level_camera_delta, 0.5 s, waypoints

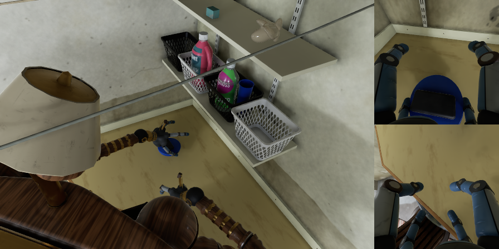R -60 1255 735, -42 81 41, 71 58 -40, 94, tips 0 -57 179, 57 0 179, 0 57 179, -56 0 179. L -55 1263 1196, 65 56 51, 75 -59 -31, 195, tips 0 109 178, 101 0 182, 3 -118 174, -117 3 174. Camera 1395, 2 69 72, 100 -2 0

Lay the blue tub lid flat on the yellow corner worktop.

R500500500500500500501t500500500i500500500m500500500r500500500 L500530501500500501496t500500500i500500500m497504502r505498502
